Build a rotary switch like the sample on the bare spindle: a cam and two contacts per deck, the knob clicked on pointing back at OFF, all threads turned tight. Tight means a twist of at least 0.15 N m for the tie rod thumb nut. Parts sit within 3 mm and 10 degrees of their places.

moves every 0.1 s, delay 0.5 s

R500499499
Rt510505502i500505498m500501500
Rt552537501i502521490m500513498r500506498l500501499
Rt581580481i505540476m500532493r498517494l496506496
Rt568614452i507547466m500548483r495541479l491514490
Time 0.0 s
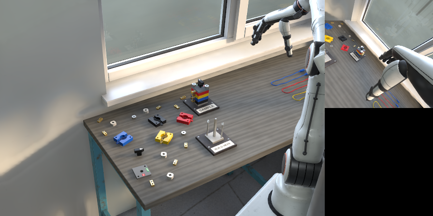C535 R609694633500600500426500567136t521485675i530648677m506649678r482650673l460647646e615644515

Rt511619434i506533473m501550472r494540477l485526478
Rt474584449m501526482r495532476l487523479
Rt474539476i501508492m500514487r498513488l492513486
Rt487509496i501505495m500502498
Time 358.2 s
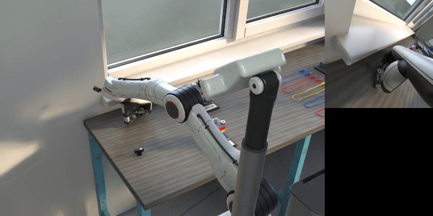C535 R465778620502600504556496583008t524546654i525588657m509561605r486557593l470555584e513682513

Rt501509496i501492496m500499495l501501496
Rm500500495r500500496l501501496
Ri501492497m500500495r500500496l501501496
Rm500500496r500500496
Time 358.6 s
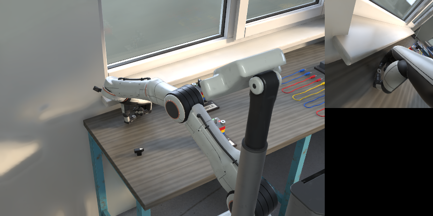C535 R465778620502600504556496583006t524546655i525585657m509561605r486557593l470555584e513682513

Rm500500496r500501496l500501497
Rm500500496r500501496l500501497
Rm500500496r500501496l500501497
Rm500501496r499501496l500501497
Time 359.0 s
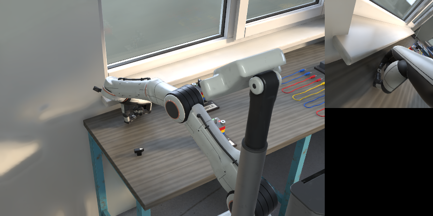C535 R465778620502600504556496583003t525548653i526583656m509561599r486557589l470557579e513682513

hold
R502496499m500502498r499502498l500501498
R503493499500499500500
R509486496
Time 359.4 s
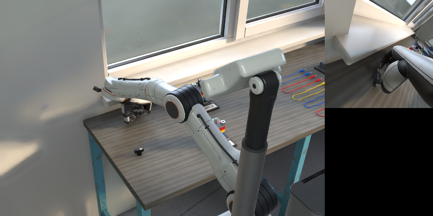C535 R465778620502600504556496583003t525548653i525583656m509561594r486558583l470558575e513682513

R519478492500498500500m500501499r500502499
R530472487500496500500
R537472484500495500500
R541475482500495500500
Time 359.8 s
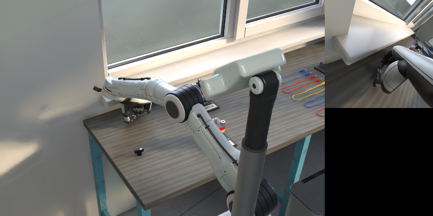C535 R466778620502600504556496583004t525548653i525583656m509563590r486559580l469559572e513682513

R543479481499495500500
R546481480499495499500
R545483480499495499500
R545484480499495500500
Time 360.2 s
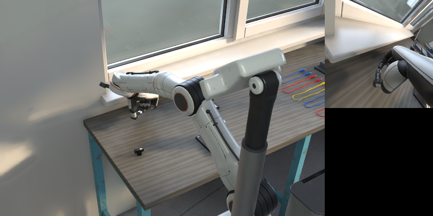C535 R475768616502600504552495585004t525548653i525583656m509564589r486561579l469559572e520672508

R547484480499495500500
R547484480500495499500
R545484480500495499500
R545484480499495500500
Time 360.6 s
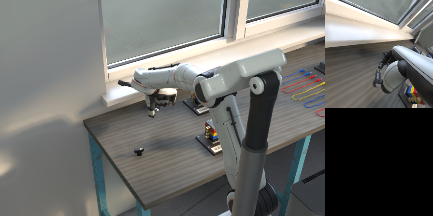C535 R493760607502600505545495589004t525548653i525583656m509564589r486561579l469559572e534656496

R545484480499494500500
R544487480499494499500
R543491481500495499500
R539497483500496499500
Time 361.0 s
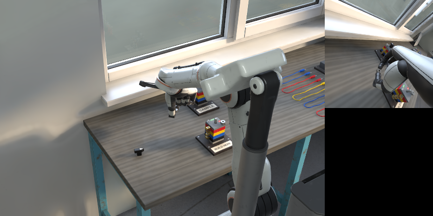C535 R513753599501600505537494593004t525548653i525583656m509564589r486561579l469559572e547647483

R531504486499497499500
R520508491
R510508496
R504506498500500500500
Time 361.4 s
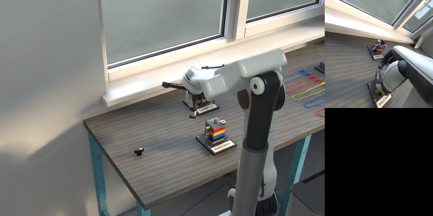C535 R532747590501600505528495596004t525548653i525583656m509564589r486561579l469559572e558642467

R501503499
hold
hold
hold
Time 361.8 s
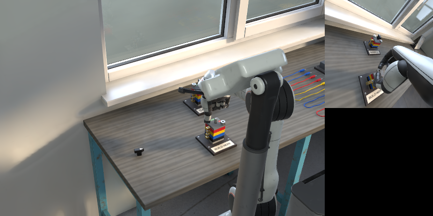C535 R544749585501600505525495597004t525548653i525583656m509564589r486561579l469559572e562641459

hold
R500500500
R499500500
hold
hold
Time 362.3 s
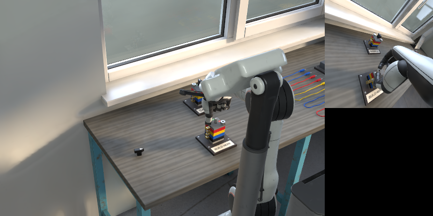C535 R545751585501600505525495597004t525548653i525583656m509564589r486561579l469559572e562641459

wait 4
R501501499
R501503499500499499500
R501504499
R501504499
R501504499
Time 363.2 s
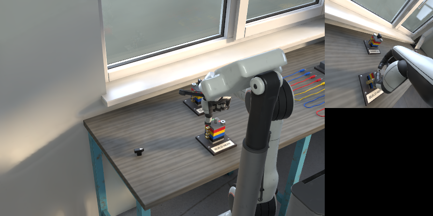C535 R544751585501600505525495597004t525548653i525583656m509564589r486561579l469559572e562641459

R500504500
R500503500
R500502500
R501502499
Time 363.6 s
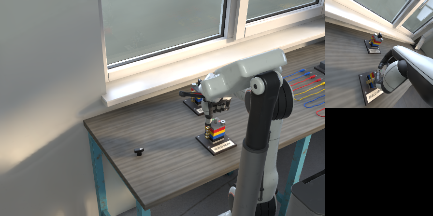C535 R544752584502600505524495597004t525548653i525583656m509564589r486561579l469559572e562641459

hold
R501501500
hold
hold
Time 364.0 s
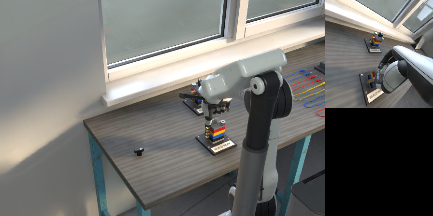C535 R544754584502600505524495597004t525548653i525583656m509564589r486561579l469559572e561642461

R500499500
hold
hold
R501500500
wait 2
Rt501505498i501495498m500500502r500500501l500500501
Rt500496500i500504500m500500503r500499503l500499502
Rt498495500i501505500m500499504r500499503l501499503
R500500499t494497500i506503500m500499503r500499503l501499503
Rt489502500i510499500m500500503r500499503
Rt487506500i512495500m500500503l501500502
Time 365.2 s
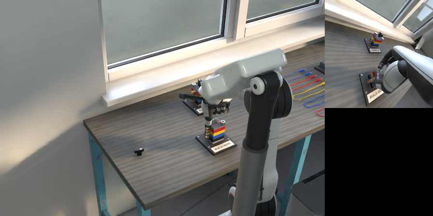C535 R544754585502600505524495597004t525548653i526583656m509564589r486561579l469559572e561642461

Rt490507500i508494500r500500502
Rt498507499i502493499m500500502l500500502
Rt505509498i496491497r500500501
Rt508511497i493489496m500500501r500500501
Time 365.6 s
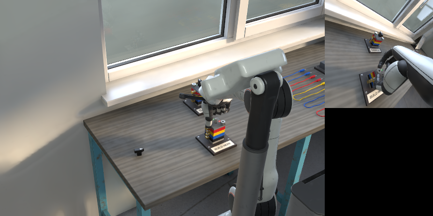C535 R545755584502600505524495597010t521544653i530587656m509563594r486560583l469558575e561642461

Rt508507498i494492496m500500501
Rt508506498r500500501
Rt509506497
Rt509506496i495493495m500500501l501500501
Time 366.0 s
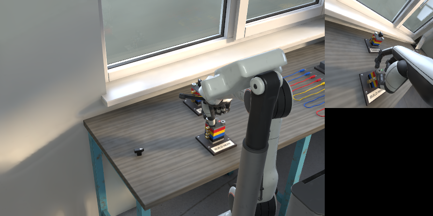C535 R544754584502600505524495597000t511552653i539579656m509563597r486560586l469558577e561642461

Rt509506496i494493495
Rt510507496i494493495
Rt509508496i495492495
Rt509509496
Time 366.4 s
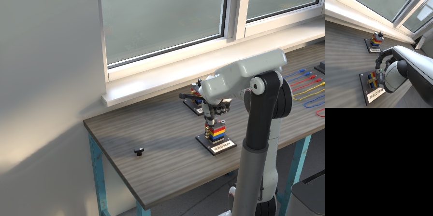C535 R545754585502600505524495597000t514553654i536579656m509564598r486559587l469558578e561642461

Rr500500501
Rt503498500i499501499
Rt502496500i499504499
Rt501495500i499504500
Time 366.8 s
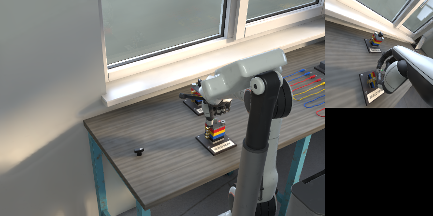C535 R545754584502600505524495597002t520550654i530582657m509563598r486559587l470558579e561642461

Rt497497500i503502500
Rt490500500i508499500
Rt487504500i512496500
Rt488506500i511495500
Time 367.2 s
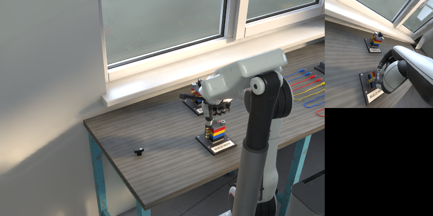C535 R545754584502600505524495597005t524547654i526584656m509564598r486559588l470558579e561642461

Rt495507499i505494499
Rt502509499i498492498
Rt507511497i493489496
Rt509508498
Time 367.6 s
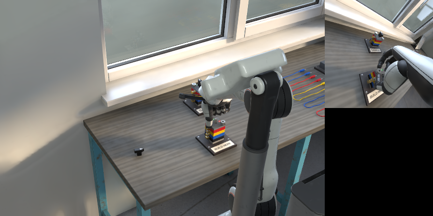C535 R544754584502600505524495597009t518544654i532586656m509564598r486559588l470558579e561642461

Rt508506498
Rt508506498i495493496
Rt509506497
Rt509506496i494493495
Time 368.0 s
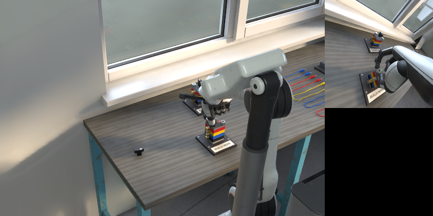C535 R544754584502600505524495597000t512554653i538578655m509564598r486559588l470558579e561642461

Rt510507496i494493495
Rt511507496
Ri496491495
Rt509509495
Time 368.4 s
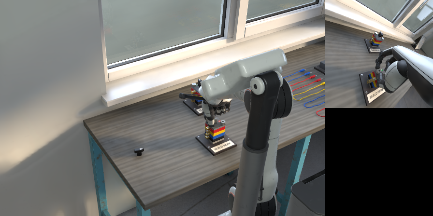C535 R544754584502600505524495597000t514553654i536579656m509564598r486559588l470558579e561642461

Rt504499499i497500499
Rt502497499i499503499
Rt501496500i500505499
Rt499497500i502503500
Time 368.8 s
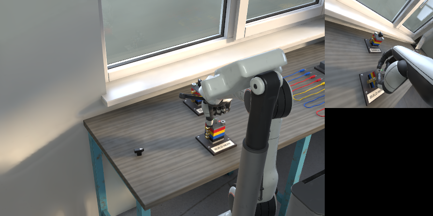C535 R545754584502600505524495597002t520549654i529582657m509564598r486559588l470558579e561642461

Rt494499500i507501500
Rt488503500i511497500
Rt487506500i512494500
Rt492507500i507494500
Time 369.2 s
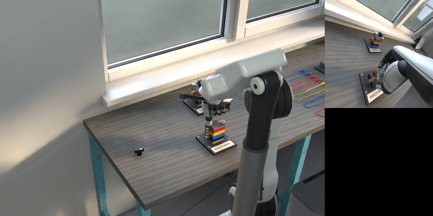C535 R545754584502600505524495597007t524546653i525585656m509564598r486559588l470558579e561642461

Rt499508499i500492498
Rt506510498i495490497
Rt508510497i493489496
Rt508507498i494492496
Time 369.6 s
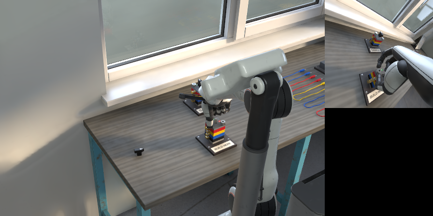C535 R544754584502600505524495597008t515546653i535585656m509564598r486559588l470558579e561642461

Rt509506498
Rt509506497i495493495
Rt510506496i495493495
Rt510506496i494493495
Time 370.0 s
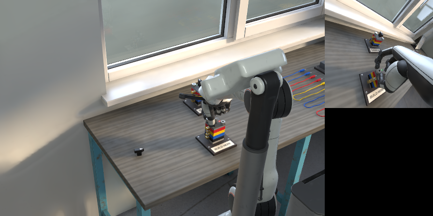C535 R544754584502600505524495597000t512554653i538578656m509564598r486559588l470558579e561642461

Rt511507496i495492495
Rt510508496i495492495
Rt510509496
hold
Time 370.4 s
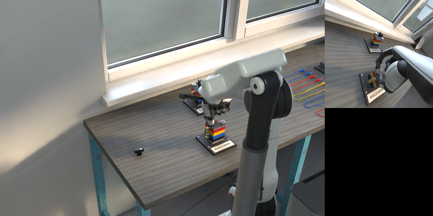C535 R544754584502600505524495597000t514552654i535579657m509564598r486559588l470558579e561642461

Rt503498500i499501499
Rt501495500i499504499
Rt500495499i500504499
Rt496497500i504502500
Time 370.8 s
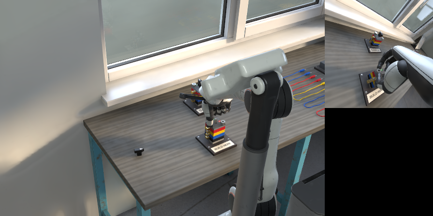C535 R545754584502600505524495597003t521549654i528583657m509564598r486559588l470558579e561642461

Rt490501500i509499500
Rt486505500i512495500
Rt489507500i510494500
Rt496507499i503493499
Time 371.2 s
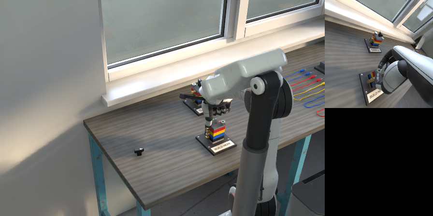C535 R545755584502600505524495597008t525545654i526586656m509564598r486559588l470558579e561642461

Rt504509498i497491497
Rt508511497i493489496
Rt509507498
hold
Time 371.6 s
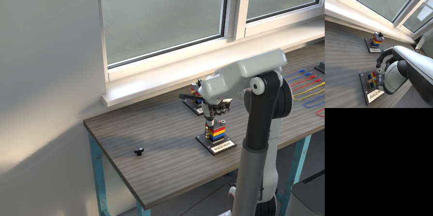C535 R544754584502600505524495597006t512547654i538584656m509564598r486559588l470558579e561642461

Rt508506497i495493495
Rt508507497i494493495
Rt509507497i494493495
Rt510507496i495492495
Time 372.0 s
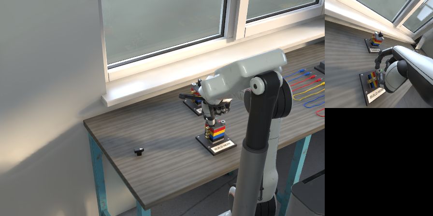C535 R544754585502600505524495597000t512554653i537578656m509564598r486559588l470558579e561642461

Rt509508496i495492495
Rt509509495
Ri498491495
R500500500t503499499i498500499
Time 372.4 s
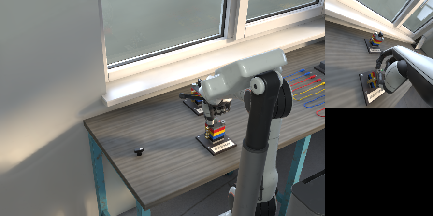C535 R545754585502600505524495597000t516551654i534580657m509564598r486559588l470558579e561642461

Rt501496500i499503499
Rt501495500i500505499
Rt498497500i503503500
Rt492500500i507500500
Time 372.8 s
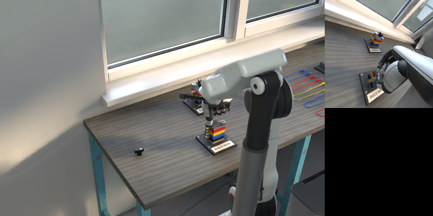C535 R545754584502600505524495597003t523549654i527582657m509564598r486559588l470558579e561642461

Rt487503500i511496500
Rt487506500i511494500
Rt493507500i506494500
Rt501508499i499492498
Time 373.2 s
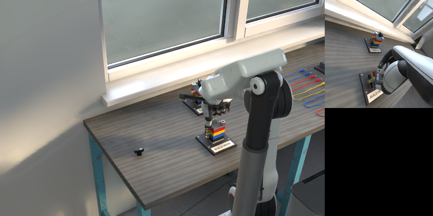C535 R545755584502600505524495597009t525544654i526587656m509564598r486559588l470558579e561642461

Rt507510497i494490496
Rt508510497i493490496
Rt508506498i495493496
Rt508506498i495493496
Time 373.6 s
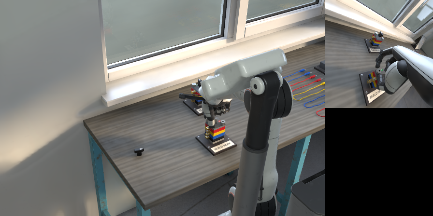C535 R545755584502600505524495597003t510548654i539582656m509564598r486559588l470558579e561642461

Rt509506497
Rt510506496i495493495
Rt511507496i495493495
Rt510507496i494493495
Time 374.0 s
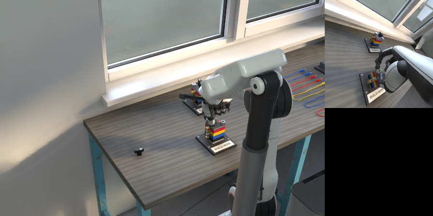C535 R544755585502600505524495597000t512554653i537578656m509564598r486559588l470558579e561642461

Rt510508496
Rt509509495i497491495
hold
Rt502498499i498502499
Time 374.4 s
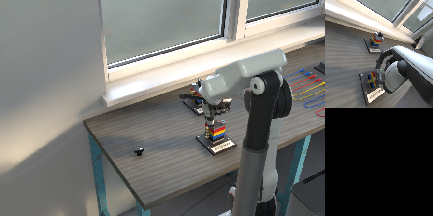C535 R545754585502600505524495597000t516551654i534580657m509564598r486559588l470558579e561642461

Rt501495500i500505499
Rt499496500i501504500
Rt495498500i506502500
Rt489502500i510498500
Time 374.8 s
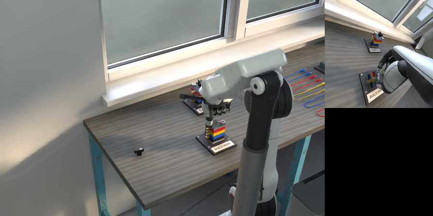C535 R545755584502600505524495597003t523548654i526582657m509564598r486559588l470558579e561642461

Rt487505500i512495500
Rt491507500i508494500
Rt498507499i502493499
Rt505510498i496491497
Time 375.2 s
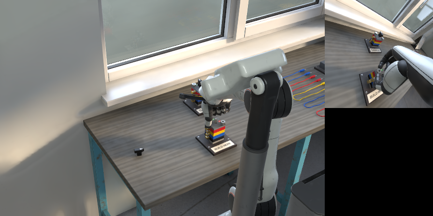C535 R545755584502600505524495597010t524544653i527587656m509564598r486559588l470558579e561642461

Rt508511497i493489495
Rt508507498i494492496
Rt509506498
Ri495493496
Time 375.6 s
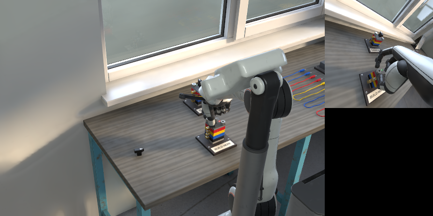C535 R545755585502600505524495597001t510550653i540581656m509564598r486559588l470558579e561642461

Rt510506497
Rt510507496i494493495
Rt511507496
Rt511508496i495492495
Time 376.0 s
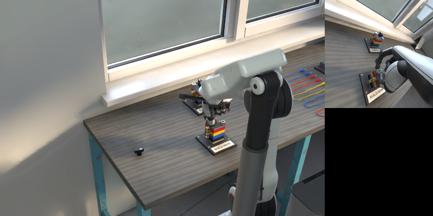C535 R545754585502600505524495597000t513553653i537578656m509564598r486559588l470558579e561642461

Ri497491495
Rt508510495i498490495
Rt503499499i498500499
Rt502496499i499504499
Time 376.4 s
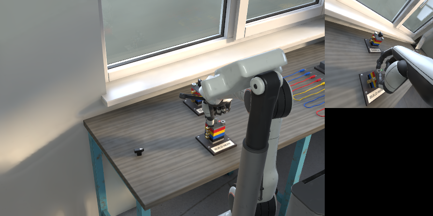C535 R545754585502600505524495597001t517550654i532581657m509564598r486559588l470558579e561642461

Rt500495500i500504499
Rt497497500i503503500
Rt491500500i508499500
Rt487504500i512496500
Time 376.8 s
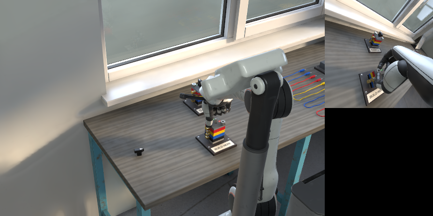C535 R545755584502600505524495597003t524549654i526583657m509564598r486559588l470558579e561642461

Rt488506500i511494500
Rt495507500i505494500
Rt503509499i498492498
Rt507511497i493489496
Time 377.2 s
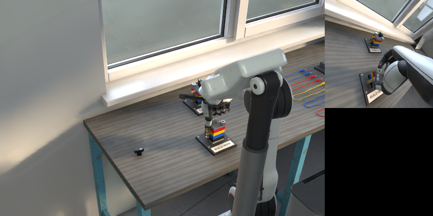C535 R544755584502600505524495597010t523544653i528587656m509564598r486559588l470558579e561642461

Rt509508498
Rt508506498
Rt508506497i495493495
Rt508506496i494493495
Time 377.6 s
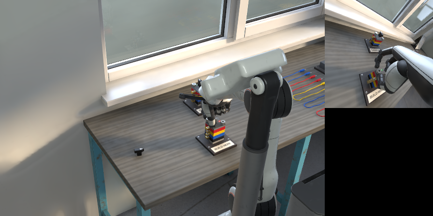C535 R545755585502600505524495597000t510551653i540580656m509564598r486559588l470558579e561642461

Rt509507496i494493495
Rt510507496i495493495
Rt509508496i495492495
Rt509509496
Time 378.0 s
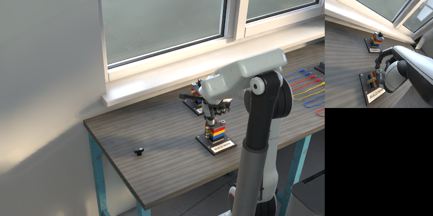C535 R545754585502600505524495597000t514553654i537578656m509564598r486559588l470558579e561642461

Ri497491495
Rt503499499i497500499
Rt502497499i499503499
Rt501495500i500505500
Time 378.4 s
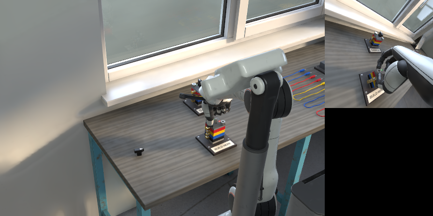C535 R545755585502600505524495597002t519550654i531581657m509564598r486559588l470558579e561642461

Rt499497500i502503500
Rt493499500i506501500
Rt488503500i511497500
Rt487506500i512494500
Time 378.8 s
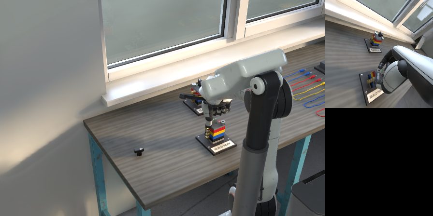C535 R545755584502600505524495597005t524547654i525583656m509564598r486559588l470558579e561642461

Rt492507500i507494500
Rt500508499i501493498
Rt506510498i495491497
Rt508510497i493489496
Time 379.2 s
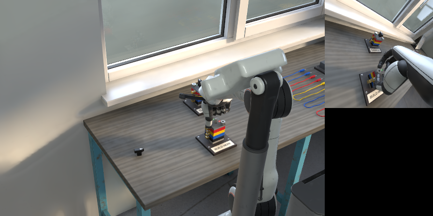C535 R545755585502600505524495597010t520544654i530587656m509564598r486559588l470558579e561642461

Rt508506498i494492496
Ri495493496
Rt509506497
Rt509506496i495493495
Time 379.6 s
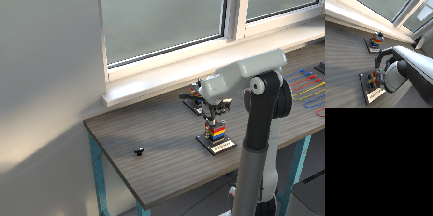C535 R545755585502600505524495597000t511553653i539579655m509564598r486559588l470558579e561642461

Rt510507496i495493495
Rt511507496i495493495
Rt510508496i496492495
Rt509509495i496491495
